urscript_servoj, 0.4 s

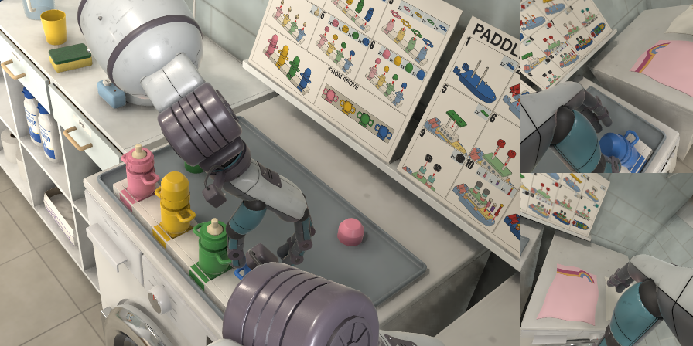R joints 104 65 -71 103 -113 72 -142, 770 -378 304, 1 0 -100, 100 0 1, 119, tips 21 -14 152, 30 130 154, 6 130 154. L joints 124 27 -113 101 -114 61 -95, 754 -19 158, -11 -6 -99, -99 0 11, 53, tips 22 -21 153, 34 -94 154, 9 -95 155. Torso joints 492. Camera 531 -653 912, 23 71 -66, 96 -26 6
servoj([1.8187, 1.1362, -1.2471, 1.7933, -1.9693, 1.2632, -2.4754]) # right
rq_move(0) # right
set_thumb([0.021, -0.014, 0.152]) # right
set_index([0.030, 0.130, 0.154]) # right
set_middle([0.006, 0.130, 0.154]) # right
servoj([2.1638, 0.4671, -1.9794, 1.7592, -1.9859, 1.0624, -1.6592]) # left
rq_move(142) # left
set_thumb([0.022, -0.021, 0.153]) # left
set_index([0.034, -0.094, 0.154]) # left
set_middle([0.009, -0.095, 0.155]) # left
set_torso([0.492])

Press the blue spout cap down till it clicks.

set_middle([0.006, 0.130, 0.155]) # right
servoj([2.1546, 0.4671, -1.9904, 1.7749, -2.0351, 1.0626, -1.6252]) # left
set_thumb([0.021, -0.021, 0.153]) # left
set_index([0.034, -0.095, 0.154]) # left
